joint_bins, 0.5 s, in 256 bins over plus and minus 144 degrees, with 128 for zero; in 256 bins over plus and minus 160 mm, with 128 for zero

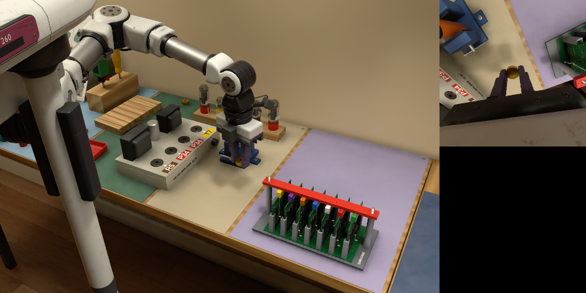R joints -6 99 97 118 86 79 -82, 507 -344 92, 2 -1 -100, -49 -87 0, 25. Torso joints 646. Base. Camera -398 -576 751, 80 25 -55, 27 -96 -4

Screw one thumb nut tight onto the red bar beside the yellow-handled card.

132 131 123 131 130 126 84 1 128 128 128 128
